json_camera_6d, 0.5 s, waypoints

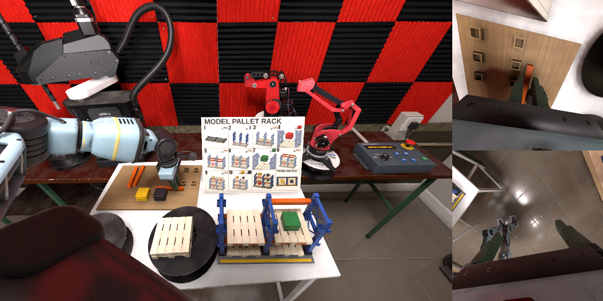R 472 258 140, 1 77 64, 89 29 -35, 110. L -199 133 706, 1 76 65, -2 65 -76, 17. Base. Head 27 40. Camera 601, 0 -77 -64
{"right": {"position": [0.472, 0.258, 0.140], "rotation": [0.453, -0.575, 0.682, 0.892, 0.287, -0.351], "gripper": 0.110}, "left": {"position": [-0.199, 0.133, 0.706], "rotation": [1.000, 0.003, -0.020, -0.018, 0.647, -0.762], "gripper": 0.017}, "base": [0.000, 0.000, 0.000], "head": [0.470, 0.699]}

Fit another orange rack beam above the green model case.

{"right": {"position": [0.472, 0.258, 0.140], "rotation": [0.453, -0.574, 0.682, 0.892, 0.287, -0.351], "gripper": 0.110}, "left": {"position": [-0.199, 0.148, 0.719], "rotation": [1.000, 0.010, -0.004, -0.009, 0.640, -0.768], "gripper": 0.017}, "base": [0.000, 0.000, 0.001], "head": [0.470, 0.699]}
